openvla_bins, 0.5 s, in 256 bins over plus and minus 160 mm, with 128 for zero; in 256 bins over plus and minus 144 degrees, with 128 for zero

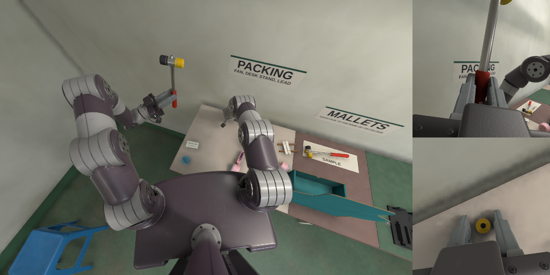R 208 -150 1078, 33 -3 94, 82 51 -27, 37. L -147 -185 640, 86 -51 -7, 46 82 -33, 20. Base. Camera 903, 0 -47 -88

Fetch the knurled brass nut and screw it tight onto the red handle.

128 128 128 128 128 128 0 128 128 128 128 128 128 0 128 128 128
